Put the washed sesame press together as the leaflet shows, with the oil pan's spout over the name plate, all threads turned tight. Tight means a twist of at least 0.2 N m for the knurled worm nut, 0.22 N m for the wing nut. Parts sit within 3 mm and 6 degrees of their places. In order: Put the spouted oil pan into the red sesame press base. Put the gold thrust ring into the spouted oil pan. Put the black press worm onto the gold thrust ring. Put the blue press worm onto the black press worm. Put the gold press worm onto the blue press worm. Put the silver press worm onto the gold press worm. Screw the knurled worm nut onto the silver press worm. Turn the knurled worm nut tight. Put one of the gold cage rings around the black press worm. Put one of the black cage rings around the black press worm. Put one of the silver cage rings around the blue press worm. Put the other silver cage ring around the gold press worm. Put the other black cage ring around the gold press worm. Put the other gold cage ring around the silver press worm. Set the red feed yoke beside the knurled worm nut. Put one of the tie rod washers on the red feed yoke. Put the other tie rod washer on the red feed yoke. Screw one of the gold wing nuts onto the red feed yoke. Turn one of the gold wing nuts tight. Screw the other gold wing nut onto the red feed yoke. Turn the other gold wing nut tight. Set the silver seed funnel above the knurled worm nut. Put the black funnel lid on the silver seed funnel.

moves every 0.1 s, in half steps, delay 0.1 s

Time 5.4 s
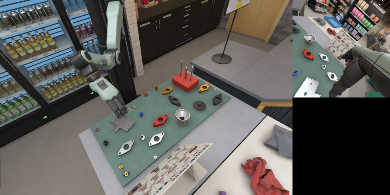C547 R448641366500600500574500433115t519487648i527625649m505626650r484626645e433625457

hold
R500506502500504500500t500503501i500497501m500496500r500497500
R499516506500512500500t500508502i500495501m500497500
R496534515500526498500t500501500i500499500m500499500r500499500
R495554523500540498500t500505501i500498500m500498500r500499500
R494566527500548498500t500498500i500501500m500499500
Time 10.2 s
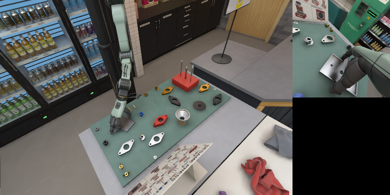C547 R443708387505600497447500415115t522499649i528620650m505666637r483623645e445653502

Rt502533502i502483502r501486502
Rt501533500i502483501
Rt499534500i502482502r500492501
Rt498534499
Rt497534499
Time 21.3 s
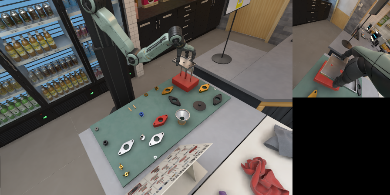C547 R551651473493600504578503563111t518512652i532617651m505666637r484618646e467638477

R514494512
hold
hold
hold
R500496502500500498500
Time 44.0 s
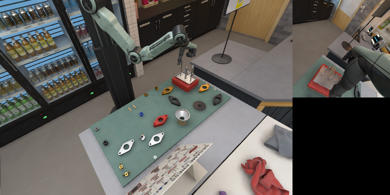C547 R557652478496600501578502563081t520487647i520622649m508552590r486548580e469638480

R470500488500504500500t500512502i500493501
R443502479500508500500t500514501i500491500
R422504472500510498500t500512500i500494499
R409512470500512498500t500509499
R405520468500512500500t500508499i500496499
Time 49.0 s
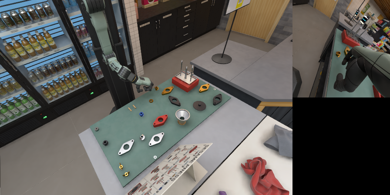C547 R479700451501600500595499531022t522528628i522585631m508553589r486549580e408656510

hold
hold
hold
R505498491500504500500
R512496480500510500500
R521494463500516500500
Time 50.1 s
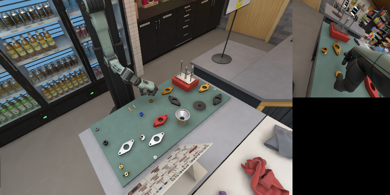C547 R488698437501600501599499510022t522528628i522585631m508553589r486549580e413657501

R505498489
hold
hold
hold
hold
R500510500
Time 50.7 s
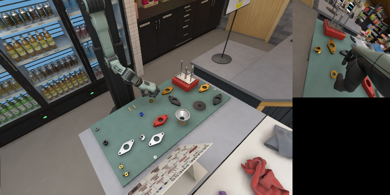C547 R490698434501600500600499505022t522528628i522585631m508553589r486549580e415657499

R500524500
R500540500
R498552500
R498550500
R500538500
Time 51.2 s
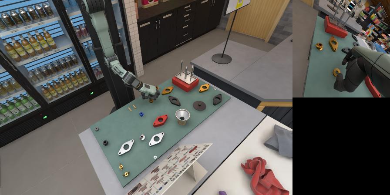C547 R490706434501600500600499505022t522528628i522585631m508553589r486549580e414657500

R500526500
R500516502
R500508500
hold
hold
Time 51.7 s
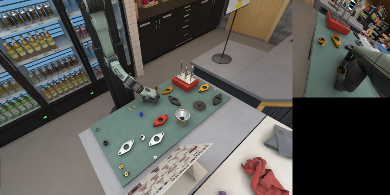C547 R490713434501600500600499505022t522528628i522585631m508553589r486549580e414657500

hold
Rt500503500i501496500
Rt500505500i501495500
Ri501495500
Ri500495500
Rt500497500i500495500
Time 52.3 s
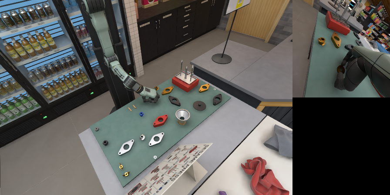C547 R490713434501600500600499505015t522532629i523580631m508553589r486549580e414657500

Rt500498500i500499499
Rt500501499i500498498m500500498r500500498
Rm500500496r500500496
Rt500504499i500497499
Rm500500496r500500496
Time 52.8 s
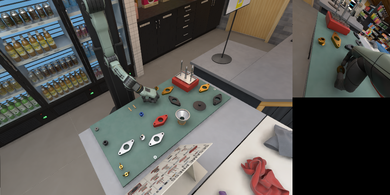C547 R489713434501600500600499505015t522531628i523578630m508553586r486549577e414657500

Ri501496499m500500496r500500497
Rt500503499i501495499m500500496r500500497
Rt500504498i501494498m500500496r500501497
R500498502m500500496r500501497
R500494502m500500497r500501497
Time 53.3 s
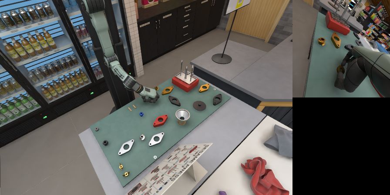C547 R489712434501600500600499505014t523532629i523578630m508553580r486549572e414657500

R500486500t500502499i501495498m500501497r500501497
R500476498t500500499i501496499m500501499r500501499
R504460501m500500501r500500501
R513440504502498500500m500500503r500500502
R532434510502490500500
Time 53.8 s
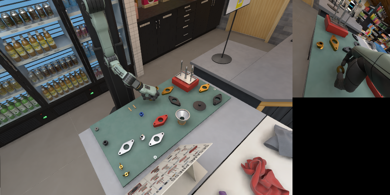C547 R490705434501600500600499505015t523532629i524578631m508553578r486550570e414657500

R555442517500476500500t499502499m500500501
R572448523500468500500i500496498
R578448526502466500500t499503499m500500498r500500499
R582446525502464500500t500504498i501495497m500500497r500501498
R582446527502464500500i501494497
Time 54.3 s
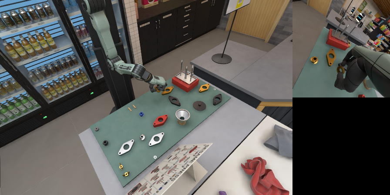C547 R507689440501600500595499530015t522532629i523578631m508553579r486551570e423656490

R582446527502466498500t500504498r500501498
R582446527502466498500m500501499
R582444527502466500500
R582444527500466500500
R578450528500464498500
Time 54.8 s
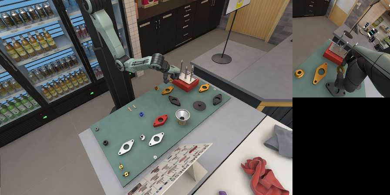C547 R530674448501600501580499560015t522532629i523578630m508554576r486552568e443649476

R570456529502464498500
R558464529502466500500
R548472528500468500500
R550478540500468498500
R557484561502472498500
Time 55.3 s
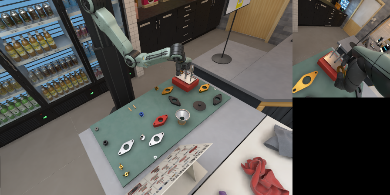C547 R547664456501600501556499583015t522532629i523578630m508554576r486552568e464638469

R556492575500476500500
R547502581500476500500
R531508568500478500500
R518508548500486498500
R507506525502492498500
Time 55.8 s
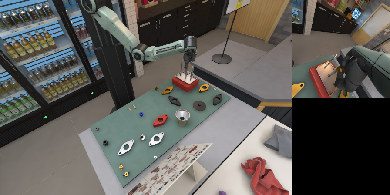C547 R560664475500600501535499594015t522532629i523578630m508554576r486552568e477630474

R501502508t500503498i501494498
R500500500t500501499i501496499
Ri501497499m500499502r500499502
Rm500499503
Rm500499503r500499503
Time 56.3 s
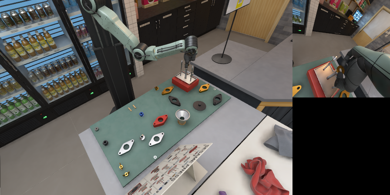C547 R561664477501600502533498594015t523532629i524578631m508554577r486551569e478630476

hold
hold
R500502500
R500504500
R500506500
R502510502
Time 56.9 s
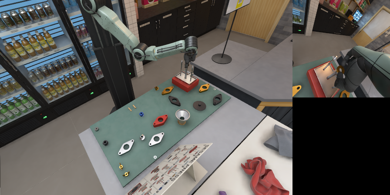C547 R561665477501600502533498594014t523532629i524578631m508553580r486550571e478630476

R502510502
R500510500
R500510500
R500510500
R500506500
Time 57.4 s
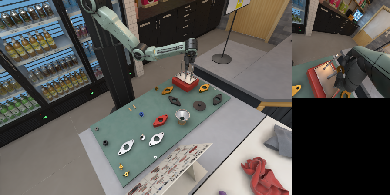C547 R561668478501600502533498594014t523532629i524578631m508553580r486550571e477631476

hold
hold
R498512500
R498526500
R500546500
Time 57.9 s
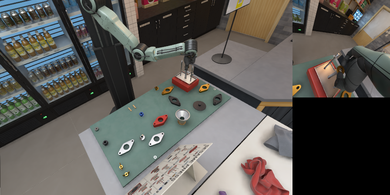C547 R561671478501600502533498594014t523532629i524578631m508553580r486550571e477631476

R500562500
R498564500t499501499m500500501
R500554500i500496498
R498542498t499502499i500495498m501500500r500500499
R498526500t500503498m500501498r500501498
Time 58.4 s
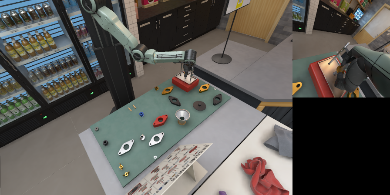C547 R561686478500600502533498594014t522532629i523578631m508553580r486550571e476632477

R498510500i501494497m500501497r500501497
Rt500504498
Rm500500498
hold
R500500500500500500500
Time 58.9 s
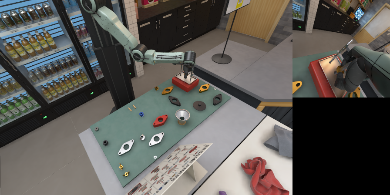C547 R561688477501600501533499594015t522532629i523578630m508554577r486551568e475632477

hold
hold
hold
R500500500500500500500
hold
